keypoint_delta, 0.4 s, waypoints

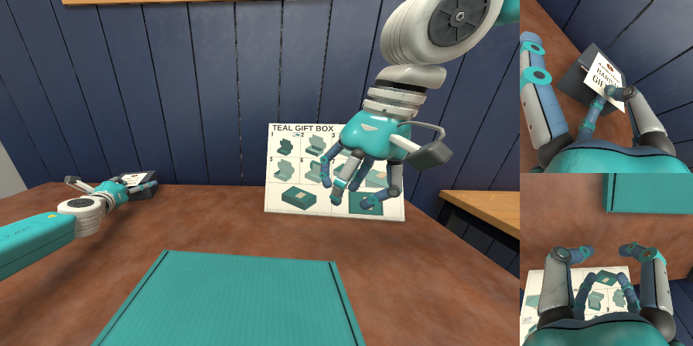R 143 136 255, -14 98 16, -67 -21 71, 49, tips 0 -32 123, 32 0 123, 0 31 123, -32 0 123. L -451 256 519, -27 11 96, -4 -99 10, 0, tips 0 5 122, 93 0 111, 0 -4 122, -91 0 113. Base. Head 0 22. Camera 331, 0 37 93, 100 0 0

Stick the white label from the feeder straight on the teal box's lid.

R500500501503501495497499501t500500501i500500500m500500500r500500500 L501502496500497501500497501t500487491i491500506m500515489r508500505 B500500500
